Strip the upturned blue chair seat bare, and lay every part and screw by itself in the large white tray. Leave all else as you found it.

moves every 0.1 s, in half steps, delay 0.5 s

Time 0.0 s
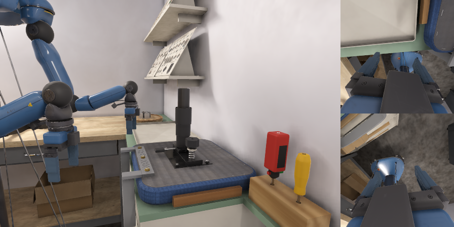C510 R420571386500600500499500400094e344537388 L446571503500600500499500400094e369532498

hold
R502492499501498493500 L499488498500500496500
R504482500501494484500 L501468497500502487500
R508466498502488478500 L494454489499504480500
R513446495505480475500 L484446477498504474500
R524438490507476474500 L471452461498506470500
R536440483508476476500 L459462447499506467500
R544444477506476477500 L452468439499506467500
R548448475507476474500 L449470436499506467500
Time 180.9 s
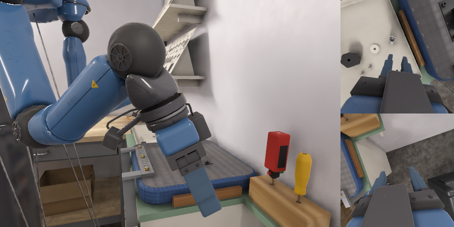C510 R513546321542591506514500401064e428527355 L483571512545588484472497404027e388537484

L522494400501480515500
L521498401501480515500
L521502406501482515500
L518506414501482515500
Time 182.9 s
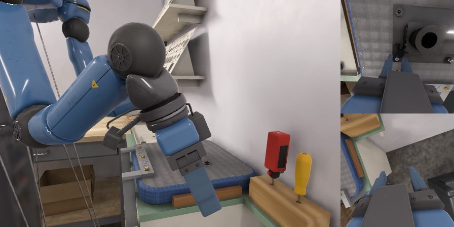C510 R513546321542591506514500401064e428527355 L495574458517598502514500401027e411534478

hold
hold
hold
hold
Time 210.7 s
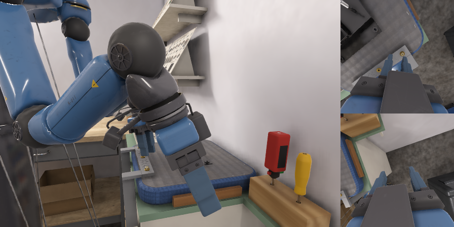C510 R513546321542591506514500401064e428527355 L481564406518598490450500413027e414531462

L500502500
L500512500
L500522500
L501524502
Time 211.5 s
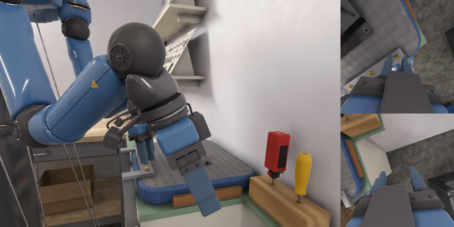C510 R513546321542591506514500401064e428527355 L481570402516598492451500413027e415530460

L500500500500500500473
hold
hold
hold
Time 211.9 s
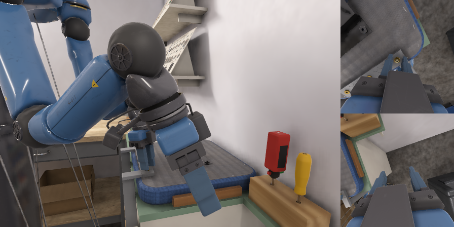C510 R513546321542591506514500401064e428527355 L481574403515598492451500413027e414530461

L500500500
hold
hold
hold
hold
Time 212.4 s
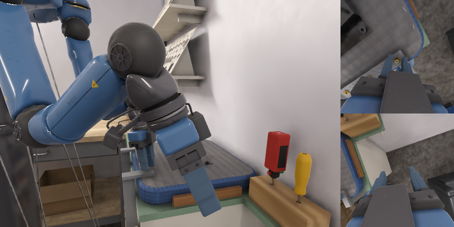C510 R513546321542591506514500401064e428527355 L481574402516598492451500413021e414530461

hold
L500476500
L499454503
L498450517499500498500
L494460537496502497500
L490480568495506494500
L487496592494508492500
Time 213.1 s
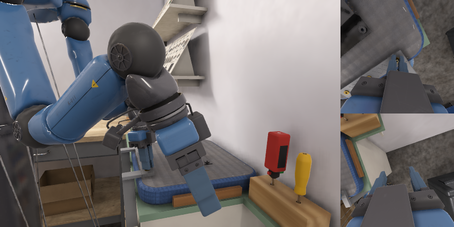C510 R513546321542591506514500401064e428527355 L481574402515598492451500413010e414530461

L486502602493508490500
L487504604493508490500
L487504604493510490500
L488504603494508489500
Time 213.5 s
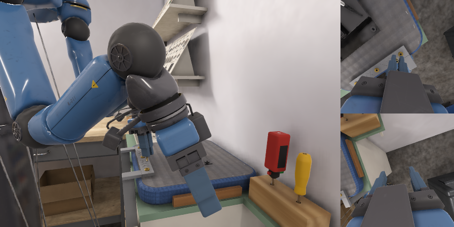C510 R513546321542591506514500401064e428527355 L480564408517598489450499413010e414531463

L487504601494508489500
L486502602493508490500
L487502604493508490500
L487504604494508489500
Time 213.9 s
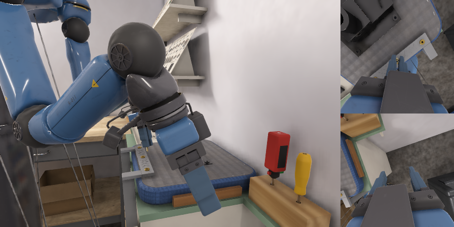C510 R513546321542591506514500401064e428527355 L477564431523596482444498417010e401536477

L488504603494508489500
L488504603494508492500
L490510602494508492500
L495518602494508489500
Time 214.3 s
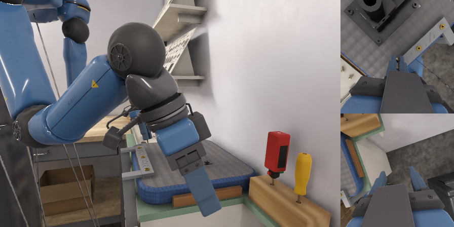C510 R513546321542591506514500401064e428527355 L475565454529592474439497421010e386537486

L501526601494508489500
L504534599494508492500
L508538597494510492500
L509540595494510492500
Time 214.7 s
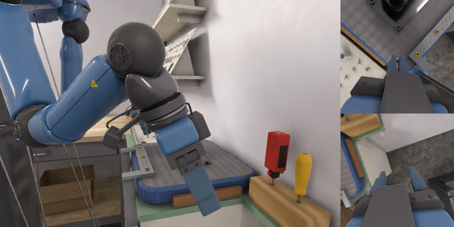C510 R513546321542590506514500401064e428527355 L472565474533589468434497425010e377536483

L507536582495506494500
L505532565496504493500
L502530539498504496500
L502530517
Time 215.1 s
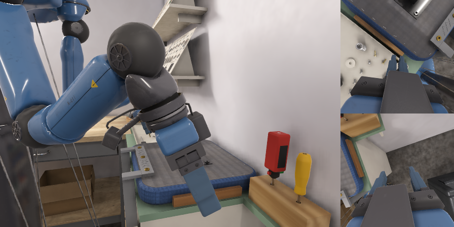C510 R513546321542591506514500401064e428527355 L472572499538583459428499430010e381537481

L501532506
L501532502
L500518500
L500504500500500500516
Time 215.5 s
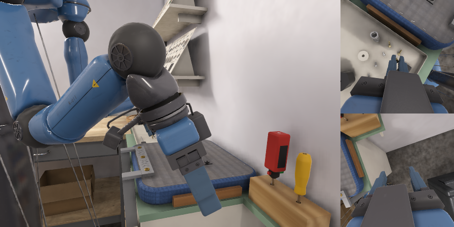C510 R513546321542591506514500401064e428527355 L473580515541579453425500434010e391537487

L500500500
hold
hold
hold
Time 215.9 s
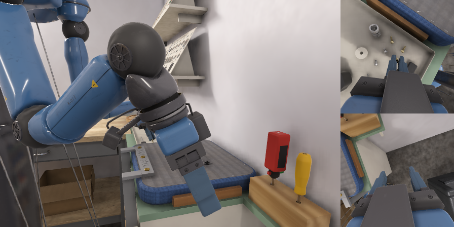C510 R513546321542591506514500401064e428527355 L473587517540579453424500435010e393537489

hold
L494478505
L489456508500498500508
L487446493502494504500
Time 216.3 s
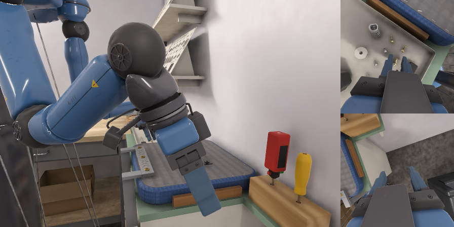C510 R513546321542591506514500401064e428527355 L473587517540579453424500435026e393537488

L488446472505490509500
L488458443507482514500
L491470421509476518500
L492476412510476520500
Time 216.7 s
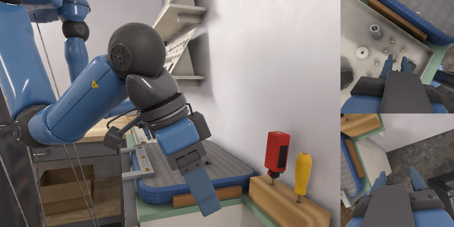C510 R513546321542591506514500401064e428527355 L473583517540579453424500434026e393537488

L492478412510476520500
L492478412509474518500
L490480412509474518500
L490486412510474520500
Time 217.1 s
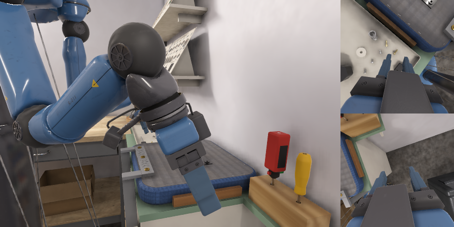C510 R513546321542591506514500401064e428527355 L470573509538584462432497426034e387537484

L491492410508474520500
L493494409507474519500
L491498410508476520500
L491502414508476520500
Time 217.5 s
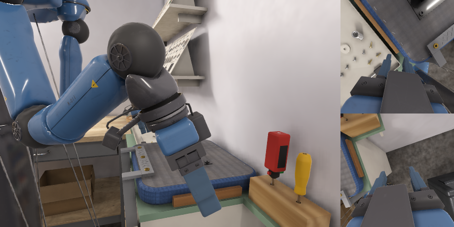C510 R513546321542591506514500401064e428527355 L468568489531592477449496414034e377536481

L492506425507478517500
L494518454506482515500
L497528481504488512500
L498520496501494506500
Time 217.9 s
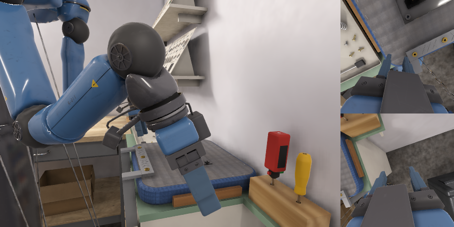C510 R513546321542591506514500401064e428527355 L466566469521597490468497405034e378536486

hold
hold
hold
L502510499
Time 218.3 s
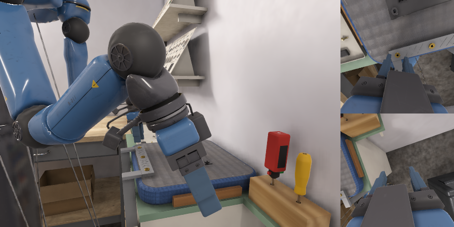C510 R513546321542591506514500401064e428527355 L465569456510599498483500401034e388537485

L502520499
L501524502
L501520502
L500512500
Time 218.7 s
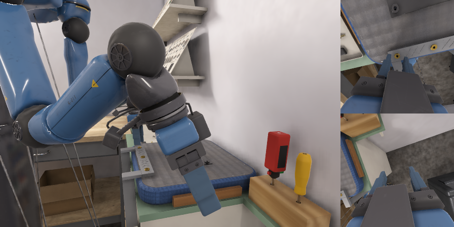C510 R513546321542591506514500401064e428527355 L464571456509600498485500401034e389537485

L500504500
hold
L500500500500500500466
hold
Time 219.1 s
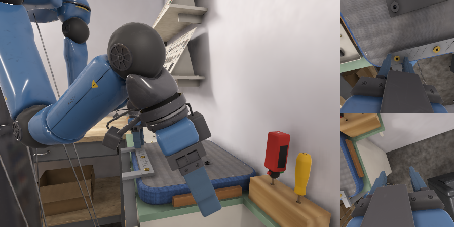C510 R513546321542591506514500401064e428527355 L465575456508600498484500401034e388537485

L500502500
hold
hold
hold
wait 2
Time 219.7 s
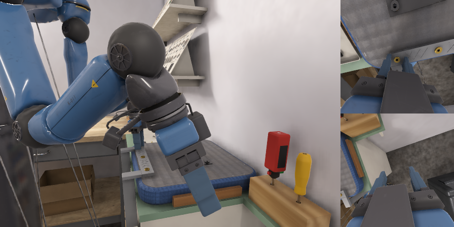C510 R513546321542591506514500401064e428527355 L465576456508600499484500401034e388537485

L500500500
hold
hold
L500476500
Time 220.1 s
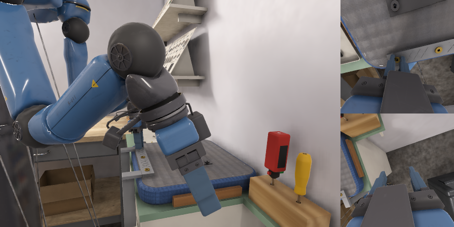C510 R513546321542591506514500401064e428527355 L465576456508600498484500401016e388537485

L501456506
L505466536
L507488569
L509500590
L510504601502500499500
L507510605
L506514603
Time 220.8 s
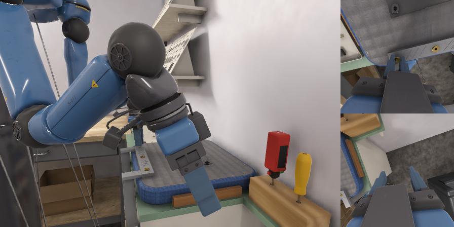C510 R513546321542591506514500401064e428527355 L465571456509600498484500401016e389537485

L504520602
L502526603
L499528602
L496530601
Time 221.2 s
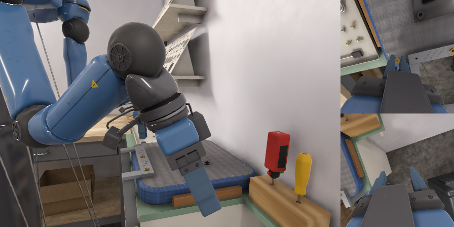C510 R513546321542591506514500401064e428527355 L467570475509600498484499401016e387537485

L498530600
L499528598
L500528581
L500526561
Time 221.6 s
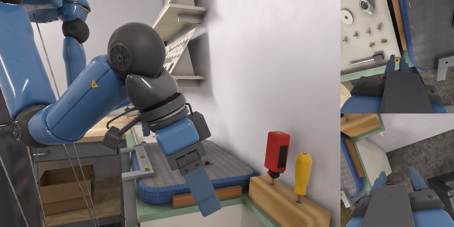C510 R513546321542591506514500401064e428527355 L468574497509600498484499401016e387537485

L500528534
L498530514
L499532503
L500530500
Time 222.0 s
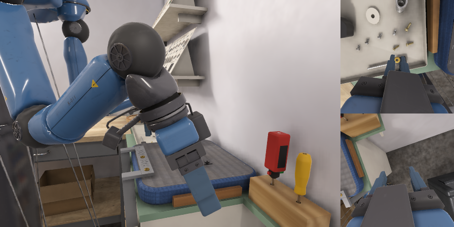C510 R513546321542591506514500401064e428527355 L468581519509600498484499401016e392537486

L500518500
L500506500500500500514
L500500500
hold
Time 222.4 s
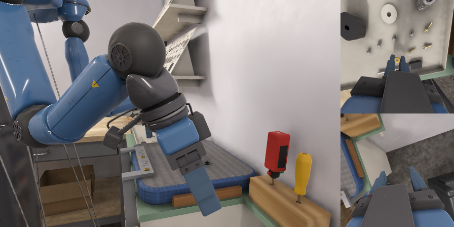C510 R513546321542591506514500401064e428527355 L468587528509600498484500401016e394537488

hold
hold
hold
hold
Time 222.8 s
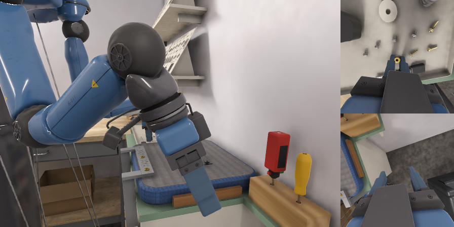C510 R513546321542591506514500401064e428527355 L468592528509600499484500401016e394537488

hold
L498474501
L498448496500500500503
L496440475
L496442448
L498452422
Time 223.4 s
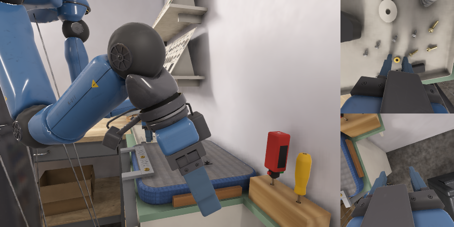C510 R513546321542591506514500401064e428527355 L468592528509600499484500401030e394537488

L498464406
L497470400
L497470400
L499472399
